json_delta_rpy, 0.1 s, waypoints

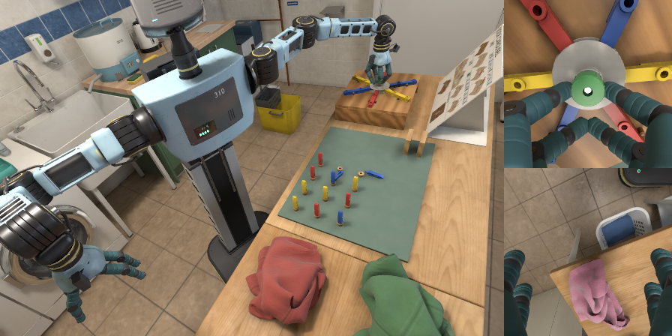R 360 -441 258, 0 0 -100, 0 100 0, 112, tips 19 -66 131, 19 66 131, -19 66 131, -19 -66 131. L 146 751 131, -2 0 -100, 97 -23 -2, 23, tips 19 19 130, 19 -20 130, -19 -6 126, -19 6 126. Base. Camera 802 -257 776, -66 32 -68, 58 79 -19

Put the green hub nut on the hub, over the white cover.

{"right": {"position": {"x": 0.9, "y": 0.8, "z": -0.1}, "index": {"index_x": 0.0, "index_y": -0.1, "index_z": 0.0}, "middle": {"middle_x": 0.0, "middle_y": -0.1, "middle_z": 0.0}}, "left": {"position": {"x": -13.3, "y": 12.3, "z": -2.0}, "rotation": {"roll": -0.1, "pitch": -0.1, "yaw": -60.8}, "grip": 0.07, "thumb": {"thumb_x": 0.0, "thumb_y": -14.0, "thumb_z": -5.0}, "index": {"index_x": 1.0, "index_y": 25.9, "index_z": -11.0}, "middle": {"middle_x": 0.0, "middle_y": 8.6, "middle_z": -4.6}, "ring": {"ring_x": 0.0, "ring_y": -8.6, "ring_z": -4.6}}, "base": {"forward": -0.1, "left": 0.4, "turn_left": 0.0}}
